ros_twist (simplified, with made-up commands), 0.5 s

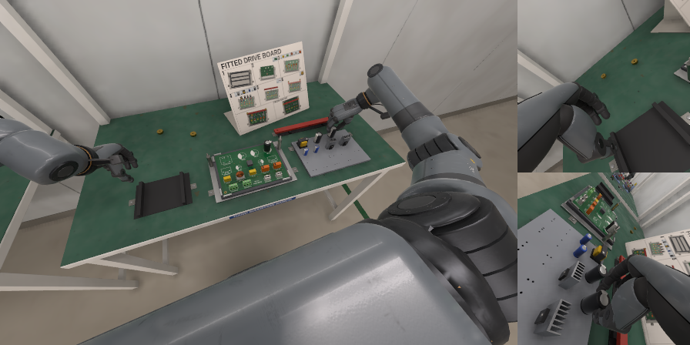R 541 -542 55, 18 -2 -98, 26 96 3, 12, tips 15 26 123, 25 65 125, 6 44 67, -13 41 59. L 528 229 149, 0 0 -100, -100 6 0, 35, tips 17 -21 124, 26 -72 125, 6 -72 125, -13 -40 66. Base. Head -21 56. Camera 117 -26 578, 52 -20 -83, -36 -93 0

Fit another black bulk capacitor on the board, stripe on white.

right_twist: {linear: {x: 0.010, y: 0.100, z: 0.134}, angular: {x: 0.01, y: -0.01, z: -0.04}}
right_gripper: {position: 0.000}
right_thumb: {thumb_x: -0.001, thumb_y: -0.007, thumb_z: 0.002}
right_index: {index_x: 0.000, index_y: 0.008, index_z: 0.004}
right_middle: {middle_x: 0.000, middle_y: 0.002, middle_z: -0.006}
right_ring: {ring_x: 0.000, ring_y: 0.002, ring_z: -0.002}
left_twist: {linear: {x: 0.000, y: 0.000, z: 0.000}, angular: {x: 0.00, y: 0.00, z: 0.00}}
left_gripper: {position: 0.035}
left_thumb: {thumb_x: 0.000, thumb_y: 0.000, thumb_z: 0.000}
left_index: {index_x: 0.000, index_y: 0.000, index_z: 0.000}
left_middle: {middle_x: 0.000, middle_y: 0.000, middle_z: 0.000}
left_ring: {ring_x: 0.000, ring_y: 0.000, ring_z: 0.000}
cmd_vel: {linear: {x: 0.000, y: 0.000}, angular: {z: 0.000}}
head: {pan: 0.00, tilt: 0.00}
